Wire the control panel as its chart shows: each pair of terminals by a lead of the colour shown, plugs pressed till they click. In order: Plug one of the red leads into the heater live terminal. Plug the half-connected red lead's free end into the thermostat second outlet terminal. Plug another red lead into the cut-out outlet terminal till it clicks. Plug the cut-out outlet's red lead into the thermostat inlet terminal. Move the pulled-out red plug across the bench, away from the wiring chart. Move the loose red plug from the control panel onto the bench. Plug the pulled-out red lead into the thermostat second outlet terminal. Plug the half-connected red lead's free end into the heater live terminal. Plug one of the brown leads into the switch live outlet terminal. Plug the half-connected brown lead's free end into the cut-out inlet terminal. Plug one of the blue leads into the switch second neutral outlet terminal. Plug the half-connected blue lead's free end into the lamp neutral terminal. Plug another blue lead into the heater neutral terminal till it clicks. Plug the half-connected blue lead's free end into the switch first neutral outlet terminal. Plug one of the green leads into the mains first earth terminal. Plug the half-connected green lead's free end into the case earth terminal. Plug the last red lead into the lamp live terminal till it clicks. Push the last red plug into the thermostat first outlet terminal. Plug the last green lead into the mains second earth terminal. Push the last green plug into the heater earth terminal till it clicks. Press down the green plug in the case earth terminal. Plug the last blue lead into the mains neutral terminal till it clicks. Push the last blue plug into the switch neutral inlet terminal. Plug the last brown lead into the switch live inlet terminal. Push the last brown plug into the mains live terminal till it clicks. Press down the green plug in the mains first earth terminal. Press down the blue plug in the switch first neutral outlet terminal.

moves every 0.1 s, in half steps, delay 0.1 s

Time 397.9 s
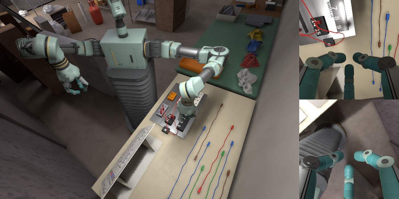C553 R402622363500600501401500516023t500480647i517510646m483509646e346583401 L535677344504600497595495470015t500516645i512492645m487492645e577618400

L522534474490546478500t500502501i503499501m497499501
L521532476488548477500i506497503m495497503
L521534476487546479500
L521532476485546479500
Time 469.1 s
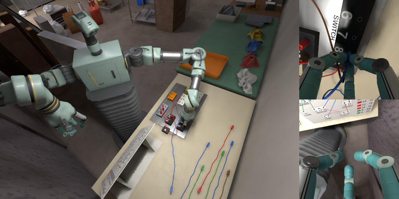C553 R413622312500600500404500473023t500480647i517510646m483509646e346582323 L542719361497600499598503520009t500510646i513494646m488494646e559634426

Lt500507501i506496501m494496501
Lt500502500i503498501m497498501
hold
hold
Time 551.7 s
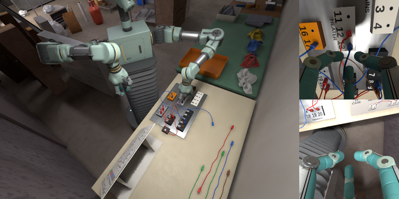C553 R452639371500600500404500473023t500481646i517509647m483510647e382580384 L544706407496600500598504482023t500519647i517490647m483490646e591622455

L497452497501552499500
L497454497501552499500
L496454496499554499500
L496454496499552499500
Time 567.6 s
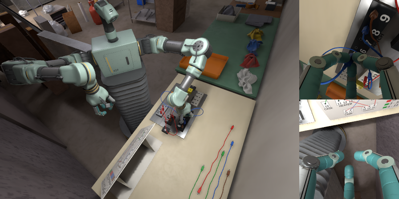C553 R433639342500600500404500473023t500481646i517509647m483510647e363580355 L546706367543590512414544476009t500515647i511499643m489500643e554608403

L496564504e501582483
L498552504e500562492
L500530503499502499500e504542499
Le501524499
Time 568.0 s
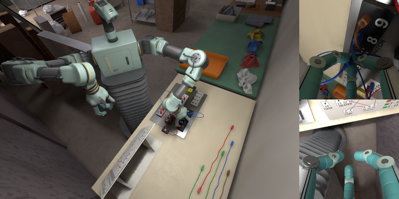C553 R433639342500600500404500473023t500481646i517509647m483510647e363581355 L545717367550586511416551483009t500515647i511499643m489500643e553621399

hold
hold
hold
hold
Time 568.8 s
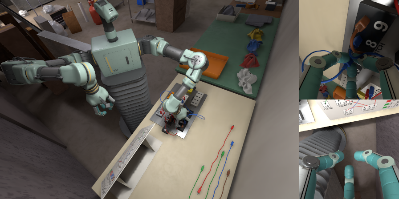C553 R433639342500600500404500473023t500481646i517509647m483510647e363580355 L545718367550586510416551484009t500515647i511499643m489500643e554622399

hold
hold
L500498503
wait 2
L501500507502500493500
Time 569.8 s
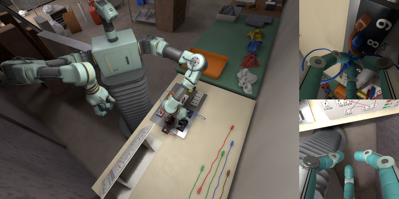C553 R433639343500600500404500473023t500481646i517509647m483510647e363580355 L546720368555582511419557484009t500515647i511499643m489500643e552623397

L498504504
L500504503
L500506503
L500508503
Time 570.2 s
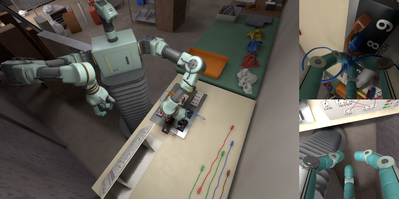C553 R433639342500600500404500473023t500481646i517509647m483510647e363580355 L546721369558580512421560485009t500515647i511499643m489500643e549624395

L499508501
L499508501
L499510501
Lt500501500
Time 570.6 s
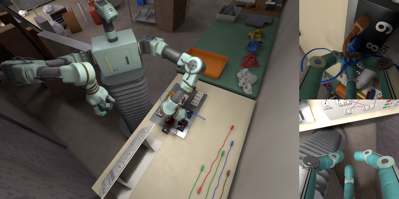C553 R432639343500600500404500473023t500481646i517509647m483510647e363580355 L546722368559580512421560485009t500515647i511499643m489499643e549625394

hold
hold
hold
L501508504
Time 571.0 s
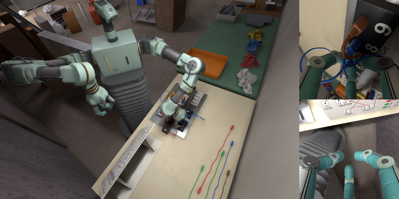C553 R432639343500600500404500473023t500481646i517509647m483510647e363580355 L546722368559580512421560485009t500515646i511499643m489499643e549625394

L500512506
L500516506
L501518504500500500500
hold
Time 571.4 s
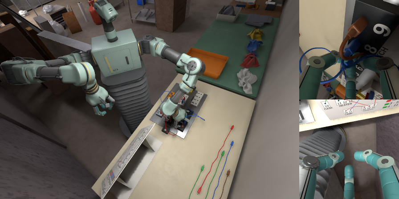C553 R432639343500600500404500473023t500481646i517509647m483510647e363580355 L545723368559580511421560484009t500515646i512498643m490498643e549626394

L504516504
hold
hold
Lt500504503
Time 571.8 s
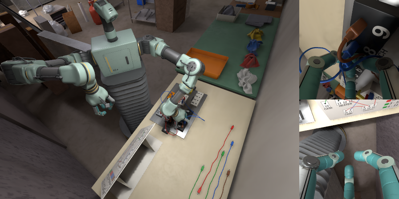C553 R432639343500600500404500473023t500481646i517509647m483510647e363580355 L545724368559580512421560484008t500513645i512498643m490498643e549627394

Lt500506503
Lt500508504
Lt500510504
L503506506t500510501i508491504m491490504
L503502506t500511501i509489505m489489505
L503496506500500508500t500512501i510488504m488488505
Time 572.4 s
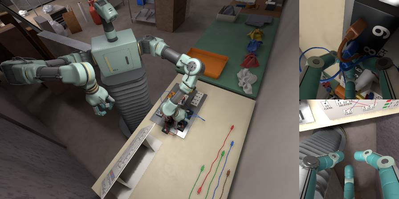C553 R432639343500600500404500473023t500481646i517509647m483510647e363580355 L545724368559580511421560484012t500514645i514494645m487494644e549627394

L504488504496500520500t500513503i505495502m494495502
L504482504494500532500t500513504i500501500m500501500
L506478503493500539500t500512504i498503499m503503499
L506478503491500543500
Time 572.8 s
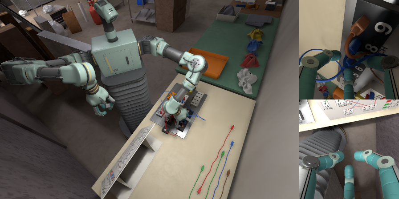C553 R433639342500600500404500473023t500481646i517509647m483510647e363580355 L546722369548587510414549483031t500525646i520488647m480488647e556625401

L506478500491500543500t500505502
L506476500491500543500t500497500
L506476500491500543500t500493499
L504476502491500543500t500493499
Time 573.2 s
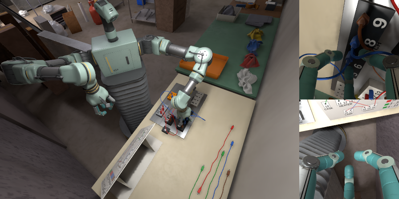C553 R433639343500600500404500473023t500481646i517509647m483510647e363580355 L546720369526597506405526482030t500526648i519489647m481489647e565624414

L504476502491500543500t500495499i499500500
L504480502493500536500
L501486501495500524500
hold
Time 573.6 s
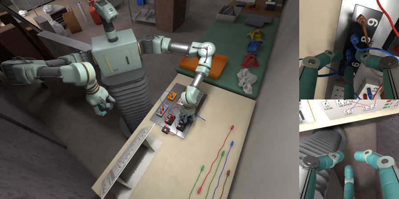C553 R433639343500600500404500473023t500481646i517509647m483510647e363580355 L547717368507600502402507481027t500521647i518489647m481489647e569625423

hold
hold
hold
hold
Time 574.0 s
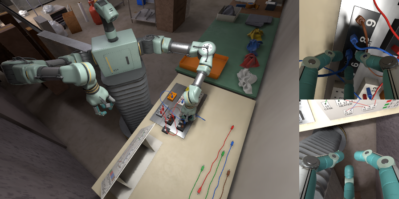C553 R433639342500600500404500473023t500481646i517509647m483510647e363580355 L547717368503600501402504481026t500521647i518489647m481489647e570625425

hold
L501502504t500494500i496503500m508505500
L501508504m509505500
L501508504t500494500i496503500m505503500
Lt500494500i495503500m504503500
Li495503500m502501500
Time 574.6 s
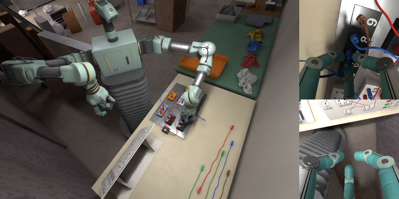C553 R433639343500600500404500473023t500481646i517509647m483510647e363580355 L547718369503600501402504481015t500515647i515492647m488493647e570626425

Lt500497498i497502498m504503498
L497498503t500499500i498501500m501501500
hold
L496500501i500499500m501500500
Li499500500m500499500
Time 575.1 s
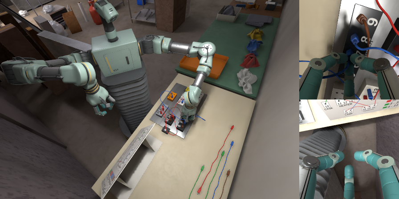C553 R433639343500600500404500473023t500481646i517509647m483510647e363580355 L547718369503600501402504481007t500511647i510494647m490495647e570626425

hold
Lm499500500
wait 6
L496496501
L494498503
L494500503
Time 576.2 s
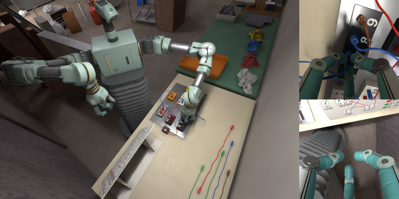C553 R433639343500600500404500473023t500481646i517509647m483510647e363580355 L547719369503600501402504481006t500511647i510494647m490495647e570626425

L494504503
L497508503
L497512503i500501500
L497516503i500501500
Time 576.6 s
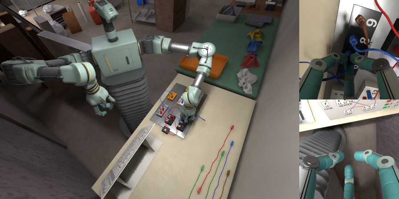C553 R433639343500600500404500473023t500481646i517509647m483510647e363580355 L546719369504600501402504481006t500511647i509494646m490495647e570627424

L497518503
L498518504m501499500
hold
L498510504i502501502
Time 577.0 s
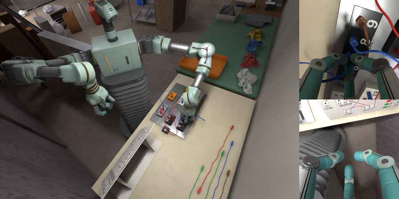C553 R432639343500600500404500473023t500481646i517509647m483510647e363580355 L546720368504600500402504481006t500511647i508494645m489495646e570627424

L497502506m502499500
L497496506
L497492506m503499500
L498492504i502501502
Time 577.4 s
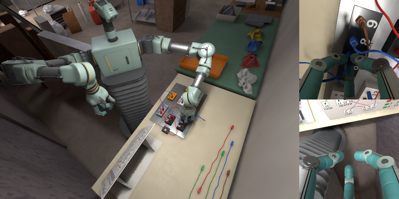C553 R433639342500600500404500473023t500481646i517509647m483510647e363580355 L546720368504600501402504481006t500511647i509494646m489494647e570627424

hold
Li501501501
hold
Li500501500
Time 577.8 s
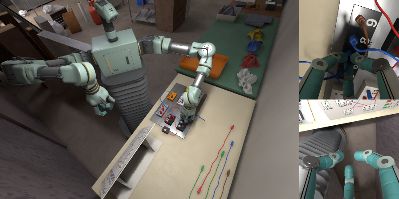C553 R433639343500600500404500473023t500481646i517509647m483510647e363580355 L546719369504600501402504481007t500511647i511495648m491494647e570626425

Li499500499m499501500
Lt500507500i506496499m493497500
Lt500508500i508494499m490496500
Li506495499m493496500
Li503498500m496498500
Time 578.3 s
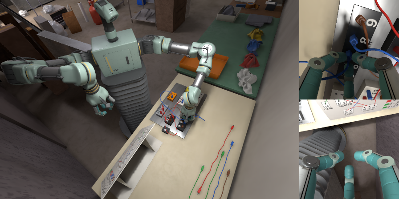C553 R433639342500600500404500473023t500481646i517509647m483510647e363580355 L546719369503600501402504481016t500516647i514493647m487492647e570626425

Lm499500500
hold
L497488503i499500500
L497472503
L496448501
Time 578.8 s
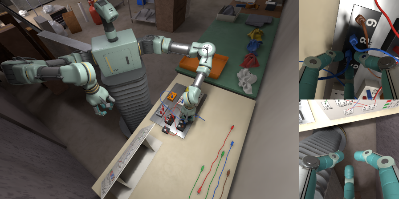C553 R433639342500600500404500473023t500481646i517509647m483510647e363580355 L546718369503600501402504481023t500519647i517490647m483490647e570626425

L496426501500498500500
L490402501500492500500
L480384502500484500500
L469372501499478501500
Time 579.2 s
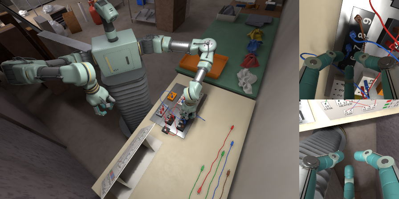C553 R433639343500600500404500473023t500481646i517509647m483510647e363580355 L545705369503600501403503478023t500519647i517490647m483490647e571619428

L457366501500474503500
L452366501500472503500
L446366500500472503500e482432492
L443368500501472501500
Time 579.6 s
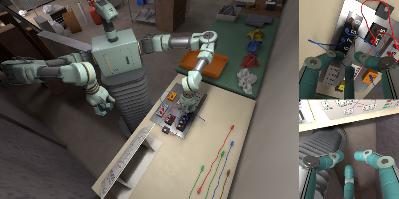C553 R433639343500600500404500473023t500481646i517509647m483510647e363580355 L539684369502600501407502464023t500519647i517490647m483490647e570610429

L442368502501472501500
L443370503501472501500
L445376502499474501500
L450388502499476501500
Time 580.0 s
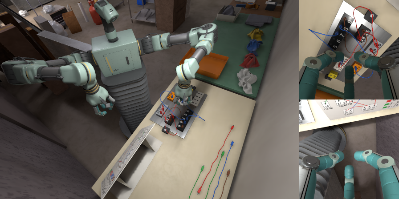C553 R433639342500600500404500473023t500481646i517509647m483510647e363580355 L530664368501600501413501450023t500519647i517490647m483490647e567599428

L456404502499480501500
L466422501500484503500
L473440503501490501500
L483460502
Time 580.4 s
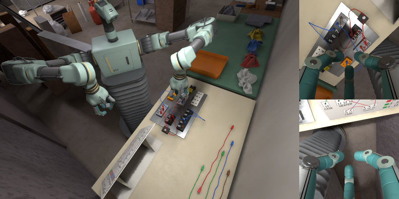C553 R433639343500600500404500473023t500481646i517509647m483510647e363580355 L525652368500600500418500442023t500519647i517490647m483490647e564594427

L489476502500498500500
hold
hold
hold
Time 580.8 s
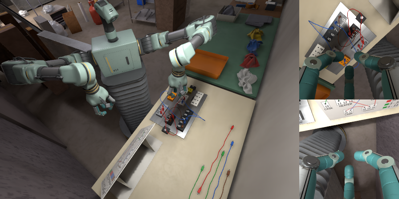C553 R433639343500600500404500473023t500481646i517509647m483510647e363580355 L523648369500600500419500441023t500519647i517490647m483490647e563591427

hold
B501499496
B503498485
B507495469
B511492453
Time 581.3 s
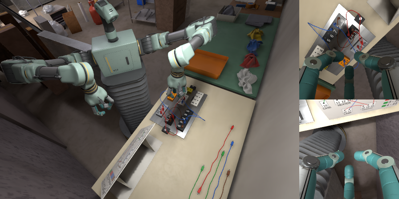C553 R428638342500600500403500477023t500481646i517509647m483510647e358580356 L520648364499600500417500445023t500519647i517490647m483490647e561591420

B514489440
B516487431
B517486426
B517487426
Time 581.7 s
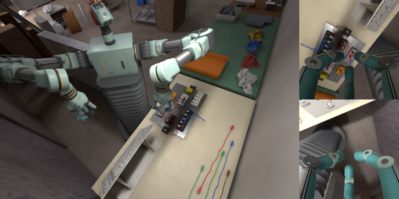C553 R407639336500600500400500493023t500481646i517509647m483510647e343581362 L501649344500600501409500459023t500519647i517490647m483490647e552591397

B515488431
B513489441
B510491454
B507495469
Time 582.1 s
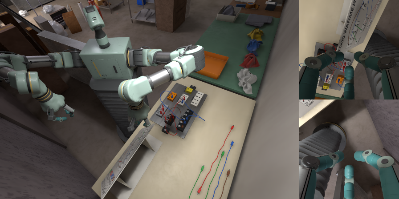C553 R380639337500600500401500512023t500481646i517509647m483510647e321580376 L473648325500600500403500477023t500519647i517490647m483490647e533591364

B504498485
B504501488
B509505478
B516508460
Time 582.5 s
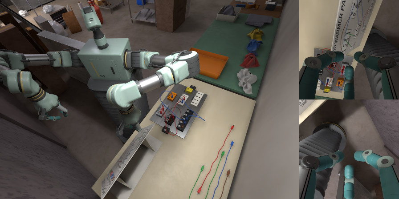C553 R375639338500600500401500516023t500481646i517509647m483510647e318580378 L468648322500600500402500481023t500519647i517490647m483490647e530591359

B523510445
B527511434
B530512429
B529512429
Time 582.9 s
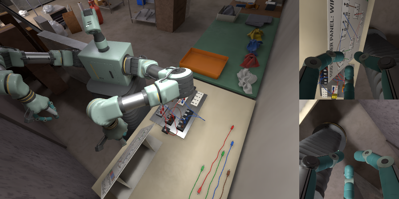C553 R362639335500600500405500532023t500481646i517509647m483510647e313581384 L451649305500600501400500498023t500519647i517490647m483490647e519591335

B527511434
B523510443
B517508457
B510505474
